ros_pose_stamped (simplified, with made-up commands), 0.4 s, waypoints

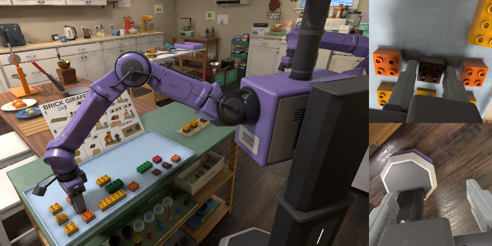R 355 -259 291, 0 0 -100, 0 -100 0, 94. L 167 734 32, 0 -1 -100, -89 -45 1, 38. Base. Camera -465 564 618, 84 -29 -46, -34 -94 -2
right_pose: {position: {x: 0.3548, y: -0.2595, z: 0.2907}, orientation: {x: -1.000, y: 0.000, z: 0.000, w: 0.000}}
right_gripper: {position: 0.0940}
left_pose: {position: {x: 0.1673, y: 0.7341, z: 0.0323}, orientation: {x: 0.851, y: -0.525, z: 0.001, w: 0.004}}
left_gripper: {position: 0.0376}
base: {forward: 0.0000, left: 0.0000, turn_left: 0.000}

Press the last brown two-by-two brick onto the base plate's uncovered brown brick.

right_pose: {position: {x: 0.3548, y: -0.2598, z: 0.2906}, orientation: {x: -1.000, y: 0.000, z: 0.000, w: 0.000}}
left_pose: {position: {x: 0.1674, y: 0.7342, z: 0.0201}, orientation: {x: 0.851, y: -0.525, z: 0.001, w: 0.002}}
base: {forward: 0.0001, left: 0.0000, turn_left: 0.000}
